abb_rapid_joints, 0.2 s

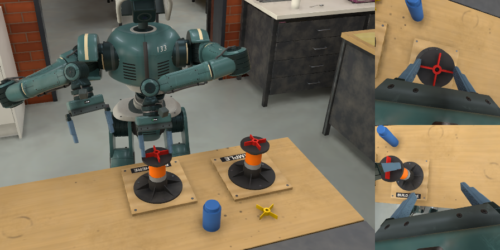R joints 70 57 -52 130 -105 93 42, 423 -192 217, 44 17 -88, 39 -92 1, 110. L joints 105 15 -103 103 -103 80 99, 474 7 165, 43 4 -90, 15 -99 2, 79. Torso joints 417. Base. Camera 1532 -49 921, -84 12 -53, 14 99 0
T_ROB_R: MoveAbsJ [69.6,57.3,-51.7,130.4,-105.4,93.4,42.4], vmax, fine, tool0;
T_ROB_R: g_MoveTo 110.0;
T_ROB_L: MoveAbsJ [105.2,15.0,-102.7,103.3,-103.0,80.1,99.2], vmax, fine, tool0;
T_ROB_L: g_MoveTo 79.0;
Set_torso [416.8];
Set_base [0.0,0.0,0.0];

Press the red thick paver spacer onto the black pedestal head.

T_ROB_R: MoveAbsJ [69.9,56.9,-51.7,129.8,-105.3,93.5,42.1], vmax, fine, tool0;
T_ROB_L: MoveAbsJ [103.6,14.9,-103.8,102.6,-103.3,78.8,98.8], vmax, fine, tool0;
T_ROB_L: g_MoveTo 68.9;
Set_torso [415.1];
Set_base [-0.1,0.0,0.0];
